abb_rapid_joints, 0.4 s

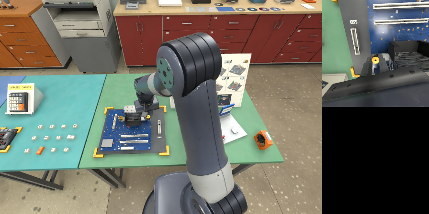R joints -30 40 91 0 50 -167, 444 220 58, -1 0 -100, -28 96 0, 21. Torso joints 510. Base. Head 0 52. Camera 16 154 688, 62 0 -79, 0 -100 0
MoveAbsJ [-29.5,39.7,91.2,0.4,49.6,-167.2], vmax, fine, tool0;
g_MoveTo 20.8;
Set_torso [509.8];
Set_base [0.0,0.0,0.0];
Set_head [-0.1,52.0];

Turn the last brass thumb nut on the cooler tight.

MoveAbsJ [-29.5,39.6,91.3,0.4,49.6,-161.1], vmax, fine, tool0;
g_MoveTo 0.0;
Set_base [0.2,0.1,0.0];
